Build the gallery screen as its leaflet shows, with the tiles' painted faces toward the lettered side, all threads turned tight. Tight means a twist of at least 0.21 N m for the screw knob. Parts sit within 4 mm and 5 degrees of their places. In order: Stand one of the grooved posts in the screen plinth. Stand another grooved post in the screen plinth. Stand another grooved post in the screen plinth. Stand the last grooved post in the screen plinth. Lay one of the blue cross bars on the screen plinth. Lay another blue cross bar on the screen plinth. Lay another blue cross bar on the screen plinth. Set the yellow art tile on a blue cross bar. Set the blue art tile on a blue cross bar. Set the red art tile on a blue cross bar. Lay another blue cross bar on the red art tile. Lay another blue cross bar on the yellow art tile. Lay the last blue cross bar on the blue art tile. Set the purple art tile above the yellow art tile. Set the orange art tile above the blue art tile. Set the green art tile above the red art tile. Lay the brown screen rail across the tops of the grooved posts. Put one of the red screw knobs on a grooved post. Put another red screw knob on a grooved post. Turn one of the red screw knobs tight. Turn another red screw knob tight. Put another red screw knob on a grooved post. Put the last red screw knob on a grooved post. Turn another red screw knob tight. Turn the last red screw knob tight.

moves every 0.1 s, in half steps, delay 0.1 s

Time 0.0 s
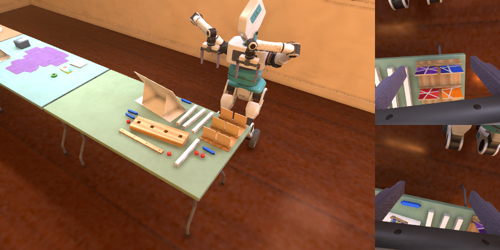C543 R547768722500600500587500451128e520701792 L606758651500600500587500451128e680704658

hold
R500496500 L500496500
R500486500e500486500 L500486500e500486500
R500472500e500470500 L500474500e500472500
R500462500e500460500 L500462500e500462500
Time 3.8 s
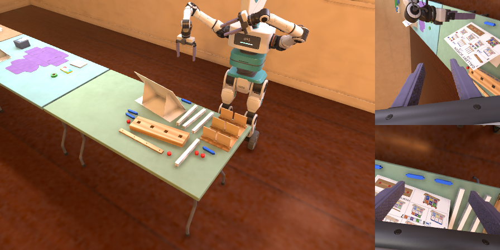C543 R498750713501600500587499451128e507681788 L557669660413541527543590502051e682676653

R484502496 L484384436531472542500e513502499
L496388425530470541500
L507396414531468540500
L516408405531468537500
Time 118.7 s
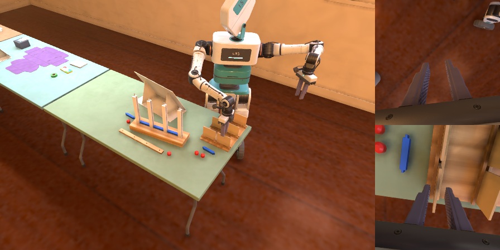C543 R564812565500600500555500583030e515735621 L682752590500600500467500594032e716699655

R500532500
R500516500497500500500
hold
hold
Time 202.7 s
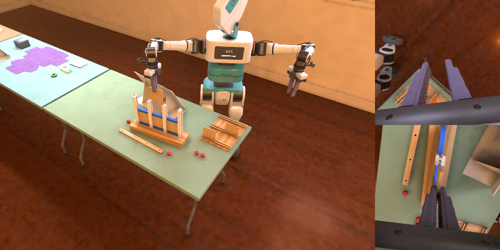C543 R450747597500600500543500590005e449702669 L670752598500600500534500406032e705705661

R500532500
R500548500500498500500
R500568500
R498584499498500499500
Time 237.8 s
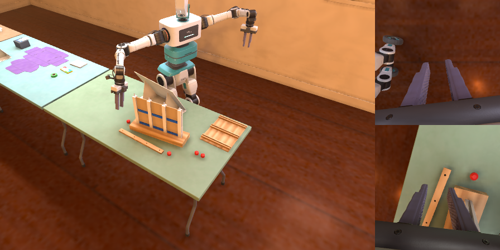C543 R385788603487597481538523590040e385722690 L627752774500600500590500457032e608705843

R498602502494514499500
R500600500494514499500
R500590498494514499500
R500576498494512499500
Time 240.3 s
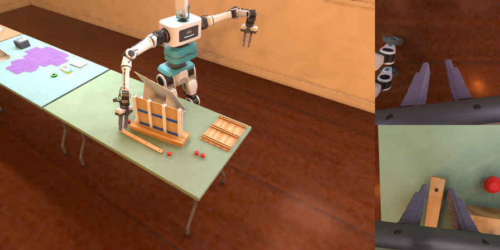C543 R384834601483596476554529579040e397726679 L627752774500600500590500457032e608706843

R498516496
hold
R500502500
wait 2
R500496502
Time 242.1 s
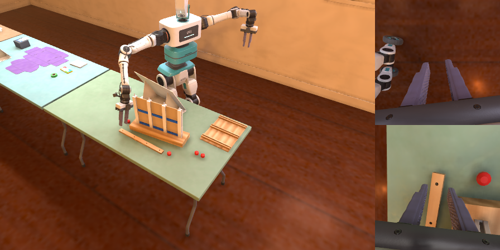C543 R386824603483596476554530579040e390723685 L627752774500600500590500457032e608706843

R495530493500500498500
R493536491
R493538491
R495536491
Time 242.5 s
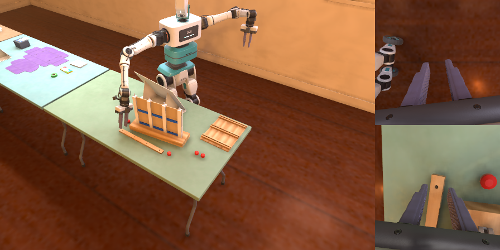C543 R384830602484596476554529579040e394724682 L627752774500600500590500457032e608706843

R495532493
R495524495
R497516494
hold
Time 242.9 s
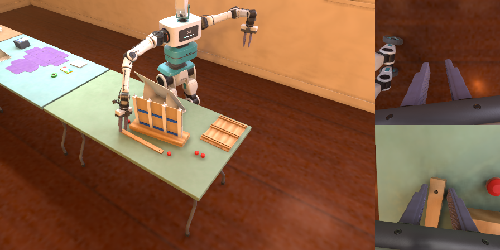C543 R383837600484596476554529579040e400729677 L627752774500600500590500457032e608706843

R500502500
hold
hold
R500496502
R502488504
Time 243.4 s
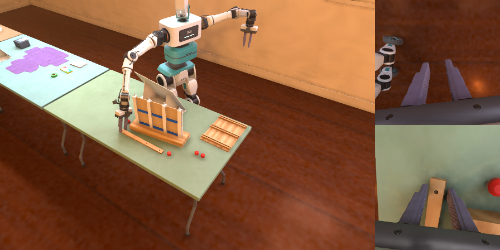C543 R383837600484596476554529579040e400729677 L627752774500600500590500457032e608706843

R505472507
R505458511
R507454511
R507458509
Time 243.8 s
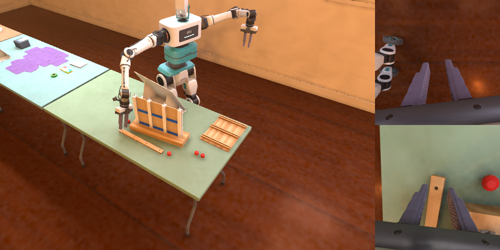C543 R385829602484596476554529579040e393724682 L627752774500600500590500457032e608706843

R505470507
R503482506
R502492502
hold
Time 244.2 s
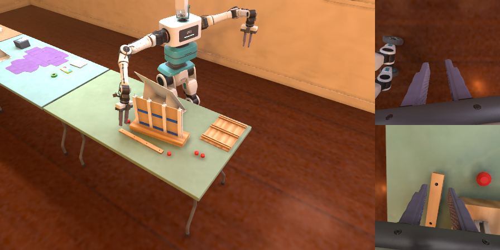C543 R386824603484596475554529579040e390723685 L627752774500600500590500457032e608706843

hold
R498514496
R493528493
R493538491500500502500
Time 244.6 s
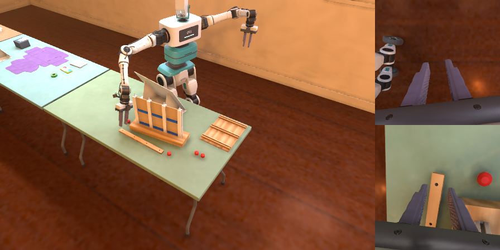C543 R385827602484596476554529579040e392724683 L627752774500600500590500457032e608706843

R495540489
R495536491
R493530493
R495522495
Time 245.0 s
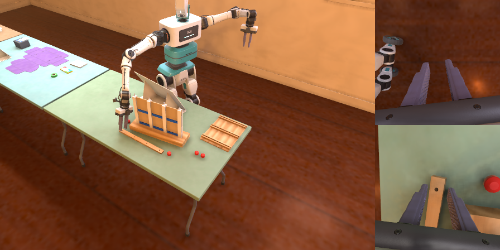C543 R384835600483596476554529579040e398728678 L627752774500600500590500457032e608706843

R497516494
hold
R500502500
R500502500
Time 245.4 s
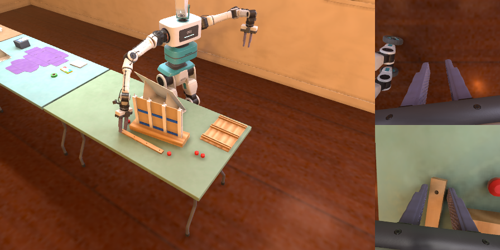C543 R383837600483596476554529579040e400729677 L627752774500600500590500457032e608706843

hold
R500502500500500500460
hold
hold
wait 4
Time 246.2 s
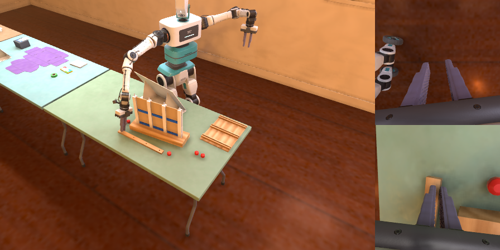C543 R384836600483595475554530579000e400729677 L627752774500600500590500457032e608706843

hold
hold
hold
R500500504
R503486508
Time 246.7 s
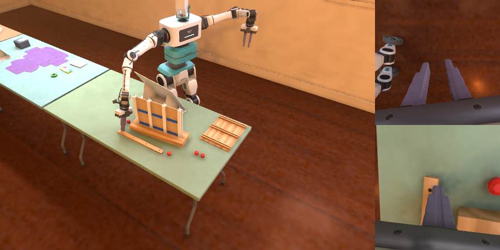C543 R384836600483595475554530579000e399728678 L627752774500600500590500457032e608706843

R505454509502500500500
R510426513
R508408513502500498500
R505398509504500498500
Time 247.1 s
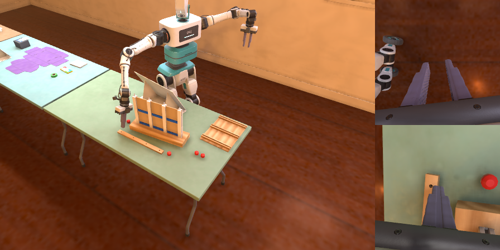C543 R385827602484596476553529579000e393724682 L627752774500600500590500457032e608706843

R503394506504500498500
R502392504506500497500
R502392502506500497500
R502392500506500497500
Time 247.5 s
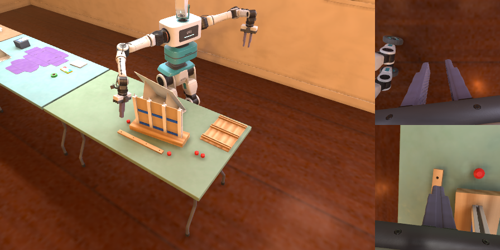C543 R386804603485597479554526580000e385722690 L627752774500600500590500457032e608706843

R500394502506500497500
R502394502505500495500
R502392500506500497500
R504394501506500497500
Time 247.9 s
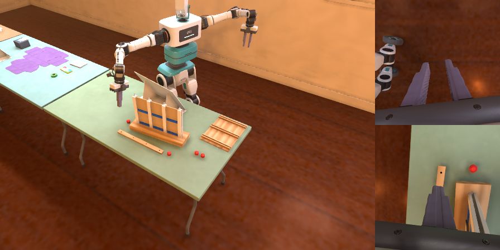C543 R386780604488598482555522581000e385720690 L627752774500600500590500457032e608706843

R515404506506500497500
R530420512506500497500
R553444522506500497500
R574466529506500497500
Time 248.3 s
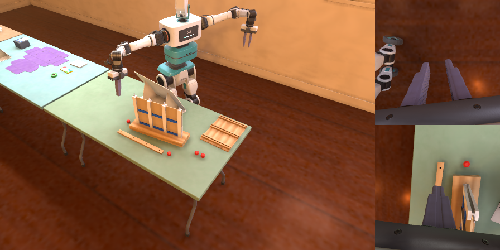C543 R389759605490598485555517582000e389718686 L627752774500600500590500457032e608706843

R589482537506500497500
R598494542506500497500
R602498544505500495500
R604498543505498495500
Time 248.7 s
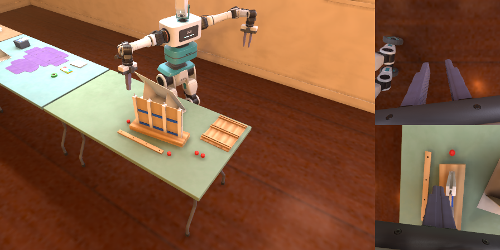C543 R410753614492599489556514582000e390717685 L627752774500600500590500457032e608706843

R604498545505498495500
R604500545507500495500
R604500543507500495500e522486481 Le500500498
R604498543505500493500
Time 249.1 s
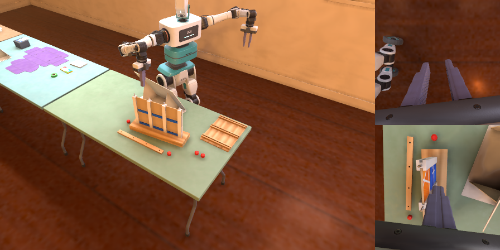C543 R432753624494600493556509583000e393716682 L627752774500600500590500457032e608706843

R602496544505500493500
R602498546507500495500
R604498543
R602496542505500495500
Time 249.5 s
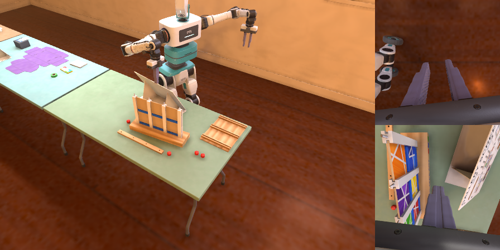C543 R452752633497600496556505583000e399714678 L627752774500600500590500457032e608706843

R590496539505500495500e543482476
R577498535505500495500e538482481
R553498524
R532500514
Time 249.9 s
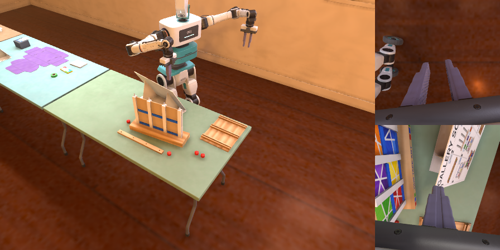C543 R472751641499600499556501583000e409710672 L627752774500600500590500457032e608706843

R515500506
hold
hold
hold
hold
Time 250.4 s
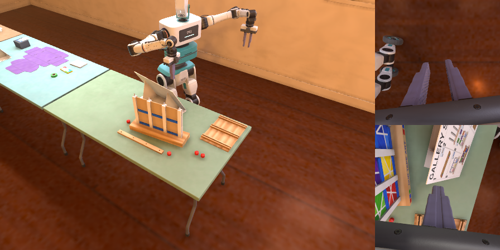C543 R476751643500600500556500583000e411710671 L627752774500600500590500457032e608706843

R500500500 B501500501
B507500505
B517500512
B529501521
R506502497 L504502498 B540501529
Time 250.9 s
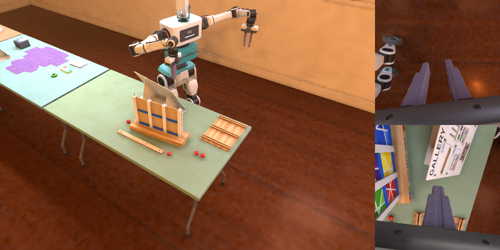C543 R481751641500600499555500584000e415710667 L629751774500600500591500458032e609706843

L504502500 B549501536
B556502541
B560503545
R502500500500498500500 L502502502 B563503547
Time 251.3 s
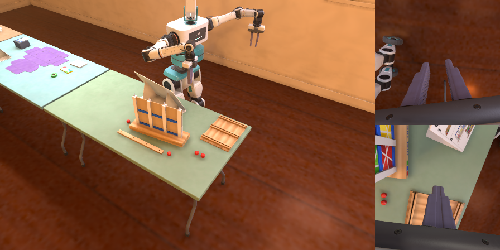C543 R516751625500600500544500590000e453710640 L647752775500600500595500470032e620706841

R502500500 B563503547
B561503545
B556502542
B549502537
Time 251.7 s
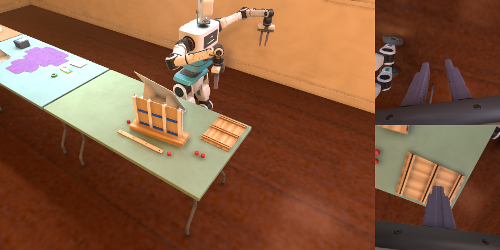C543 R560752612500600500530500595000e494710618 L667752780500600500599500484032e630706841

B541501531
L498498500 B531501523
B520500515
R494498501 B509500507
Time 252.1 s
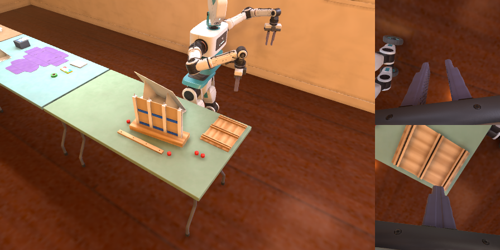C543 R587752607500600500521500598000e517710609 L679752783500600500600500492032e636706841

L496498499 B504500501
B508500498
B517500498
B527500498
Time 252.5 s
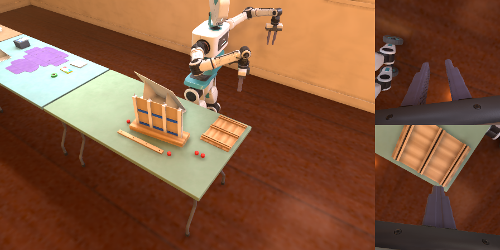C543 R588751606501600499521500598000e518710608 L681751783500600500600500493032e638706840

B534500497
L502502500 B540500496
B546500496
B552500496
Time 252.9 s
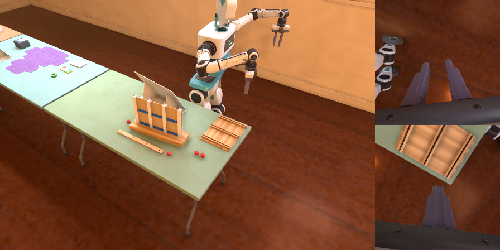C543 R600751599501600500522500598000e529710602 L694752775500600500600500492032e651706833

B557499495
B561499495
B564500495
B566500494
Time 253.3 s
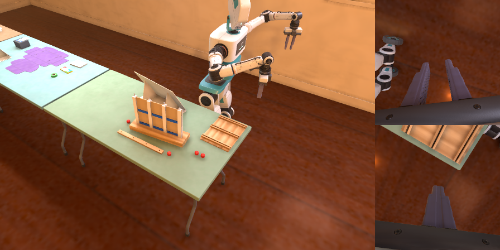C543 R620751586500600500523500597000e549710590 L716752761500600500600500491032e674706819

B568500494
B570499494
B570499494
B569500493
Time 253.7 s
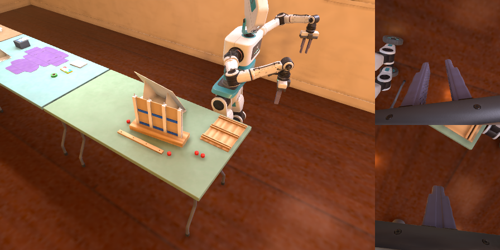C543 R644751571500600500525500597000e573710576 L743752744500600500599500489032e702706803

B567500494
B565500494
B562500495
B558500495
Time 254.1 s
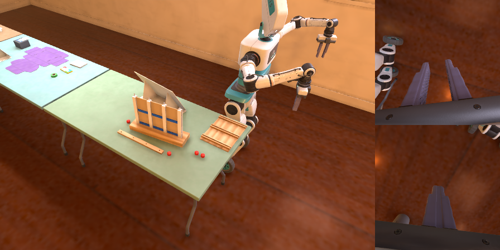C543 R667751555500600500527500596000e596710561 L770752726500600500599500487032e730706786

B552499495
B547499496
B541500496
B535500497
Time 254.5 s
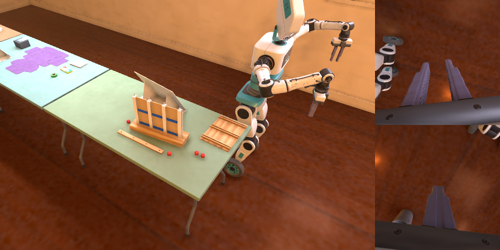C543 R687752540500600500528500596000e618710547 L793752710500600500599500485032e755706769

B528500498
B521500498
B513500498
hold
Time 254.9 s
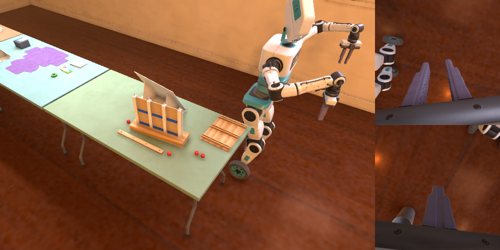C543 R695752534500600500529500596000e625710542 L802752703500600500599500485032e763706764

B503500498
L498498502 B506500495
B511500490
B516500485
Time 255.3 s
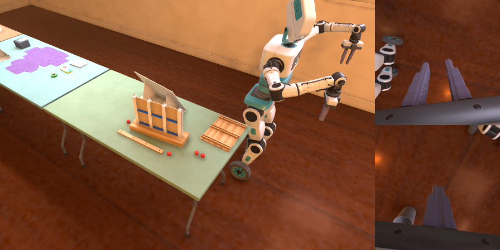C543 R696751533500600499530500595000e625710541 L804752700500600500599500483032e768706760

B521500481
B525499477
B530499473
L500500496 B534499469
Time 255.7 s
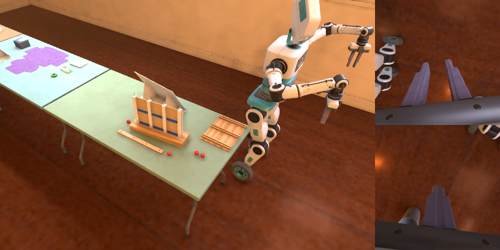C543 R695751526500600499535500594000e625710539 L812752688500600500598500478032e778706751

R500502498 B538499465
B542499461
B546498457
B549498454
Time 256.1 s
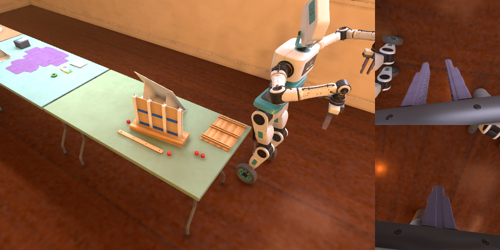C543 R692751514500600499545500589000e624710533 L826752661500600500595500468032e799706728

B552497451
R498500500500502500500 B555497448
L500500498 B559497445
B562497442
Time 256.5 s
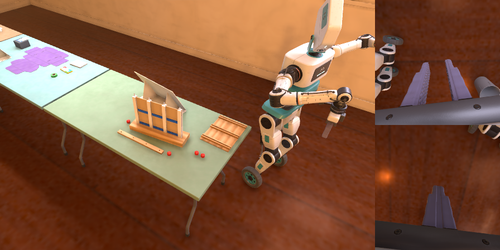C543 R686751497500600499558500581000e621710526 L841752622500600500589500454032e824706692

B564497440
B566496438
B568496436
B570496435
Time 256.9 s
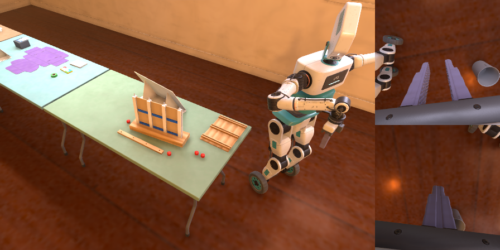C543 R675751478500600499573500569000e617710519 L851752572500600500579500438032e846706644

B571496434
B572495432
B573495431
B573495431
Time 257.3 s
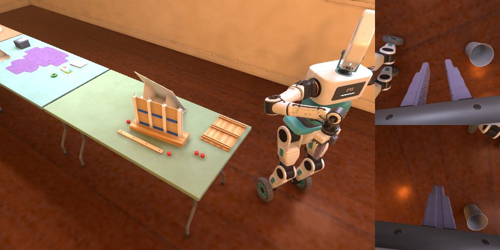C543 R659751459500600499585500552000e611710511 L850752516500600500565500424032e861706587

B573495432
B573495432
B573496432
B572496432
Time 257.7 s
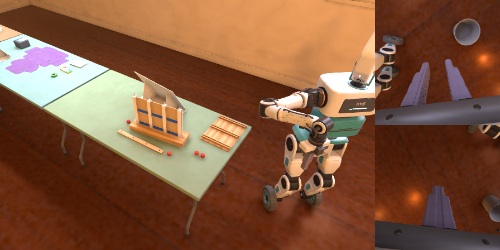C543 R636751442500600499595500531000e600710503 L835752451500600500545500410032e861706510

B571496433
B570496435
B568496437
B566496438
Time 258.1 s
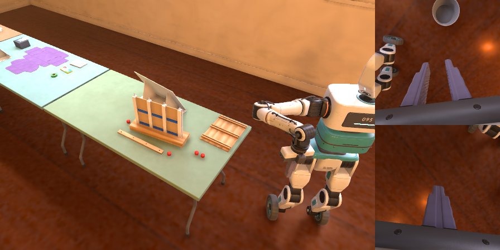C543 R616751433500600499599500513000e593710500 L814752406500600500528500404032e853706467

B564496440
B561497443
B558497445
B555497448
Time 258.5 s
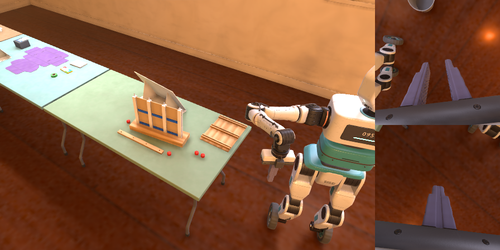C543 R594752427500600499600500494000e585710498 L784752365500600500509500400032e833706417

B553498451
B549498454
B545498458
B541498461
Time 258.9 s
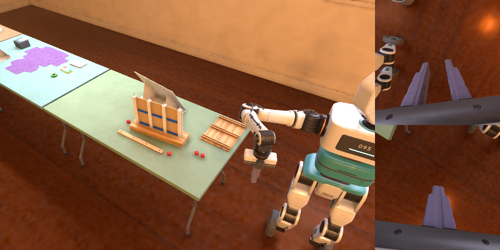C543 R576752426500600499598500479000e577710497 L753752335500600500494500400032e810706379

B538499465
L502500500 B534499469
B529500473
B524500477
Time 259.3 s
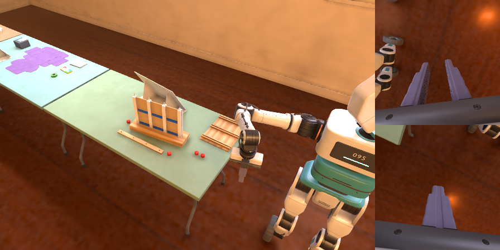C543 R562752427500600500595500469000e572710497 L729752317500600500483500401032e790706354

R502498500 B520500481
B515499486
R500500498 L502500500 B511500490
B506500494
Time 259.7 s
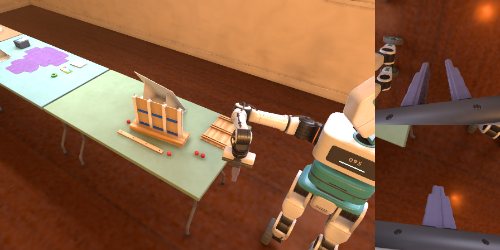C543 R555752428500600500593500463000e569710498 L715752308500600500477500403032e779706342

B503500497
B503500497
B508500493
B513500488
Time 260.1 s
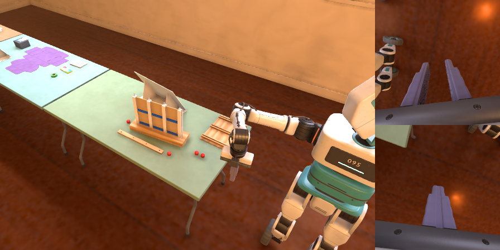C543 R554751428499600500592500462000e568710498 L712752306500600500476500403032e776706339

B518500484
B523500480
L498500500 B528499475
B532499471
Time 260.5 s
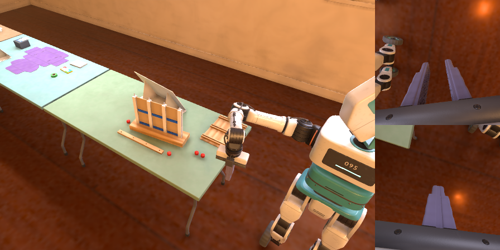C543 R548751429499600500590500457000e566710498 L701752300500600500471500404032e766706330

R498502500 B536499467
B540499464
R500500502 B544498460
B548498456
